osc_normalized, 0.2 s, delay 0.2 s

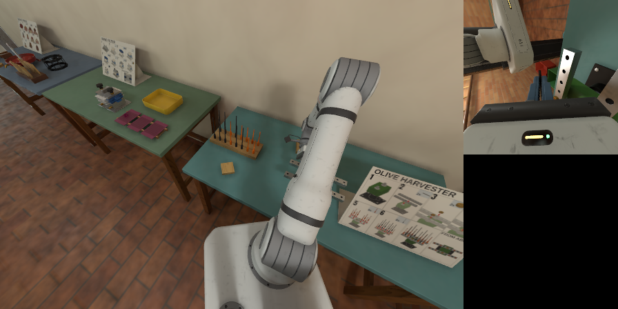R 335 -195 188, -79 36 -50, 46 -20 -86, 4. Base. Camera -1 141 808, 61 -7 -79, -12 -99 0

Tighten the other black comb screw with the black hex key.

[0.004, -0.001, -0.001, 0.000, 0.000, 0.000, 1.00, 0.000, 0.000, 0.000]
